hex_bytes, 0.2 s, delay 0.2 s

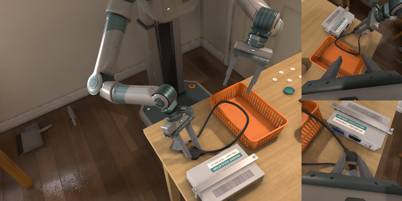R 39 888 555, 32 88 -33, -71 -1 -70, 46. L 233 730 726, -36 88 -32, -89 -21 41, 80. Camera 914, -10 72 69, 99 14 0

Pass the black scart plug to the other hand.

8607EE74580C7FF7E9B87800800800800800800603
